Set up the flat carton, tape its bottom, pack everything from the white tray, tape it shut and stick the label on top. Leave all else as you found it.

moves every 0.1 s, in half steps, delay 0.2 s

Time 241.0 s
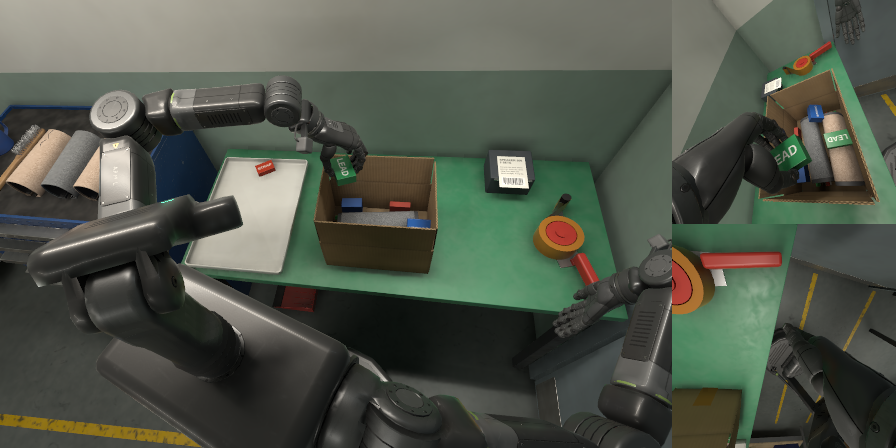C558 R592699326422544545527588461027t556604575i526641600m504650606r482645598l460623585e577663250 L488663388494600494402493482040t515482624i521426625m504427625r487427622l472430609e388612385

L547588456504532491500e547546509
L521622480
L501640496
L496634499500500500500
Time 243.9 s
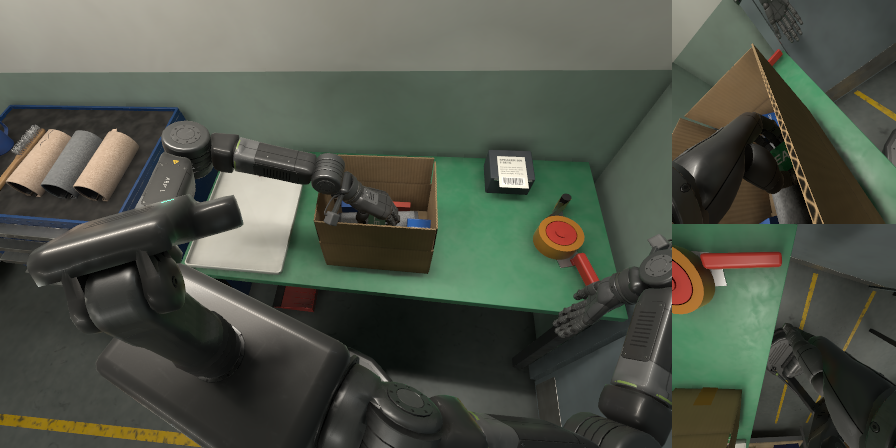C558 R592699326422544545527588461027t556604575i526641600m504650606r482645598l460623585e577663250 L503707376500600500401500514040t515482624i521426625m504426626r487427622l472430609e404636388

L498498498
L496496499
hold
hold
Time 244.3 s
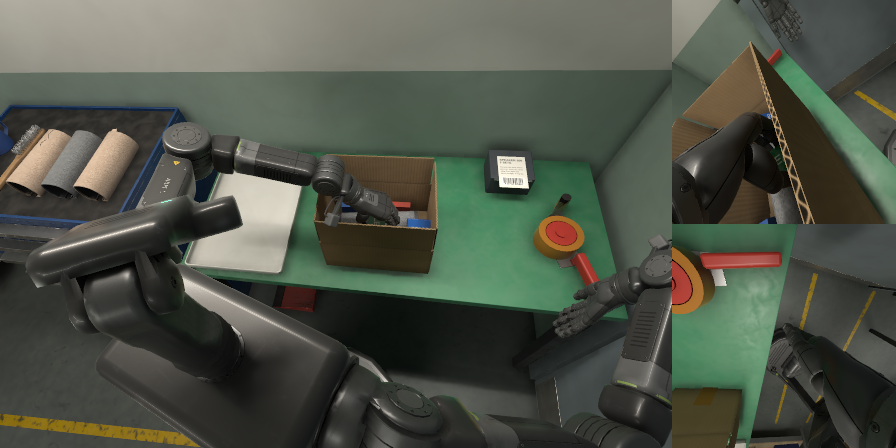C558 R592699326422544545527588461027t556604575i526641600m504650606r482645598l460623585e577663250 L502708375500600500401500514040t515482624i521426625m504426626r487427622l472430609e405637388

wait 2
L498496500t499490498i500505499r500502499
L498490500t500496500i500502500m500501500r500501500
L498464500t500501500i500499500m500499500r500499500
L498432498t500501500l500499500
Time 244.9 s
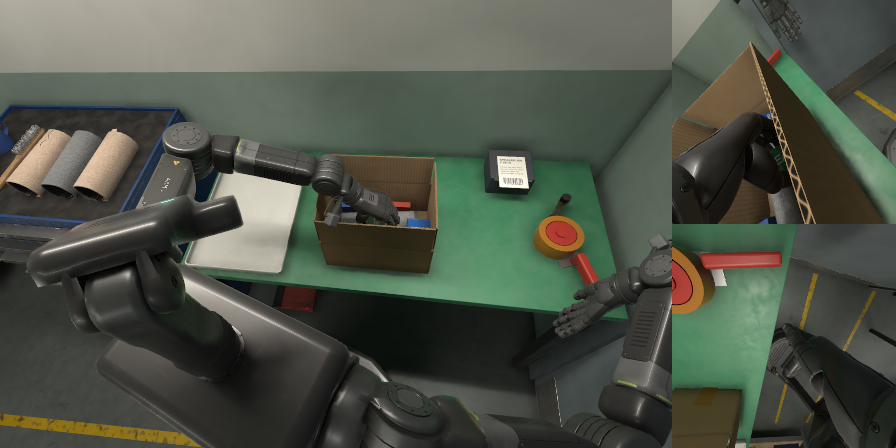C558 R592699326422544545527588461027t556604575i526641600m504650606r482645598l460623585e577663250 L502708375500600500401500514040t515482624i521426625m504426626r487427622l472430609e404637388

L498394498t500501500i500498500m500498500r500498500l500497500
L496368501t500502500i500498500m500497500r500497500l500496500e488434500
L491356508500496498500t500504500i500495500m500495500r500495500l500494500e481428497
L481364520501490496500t500507500i500492500m500491500r500490500l500487500e471432495
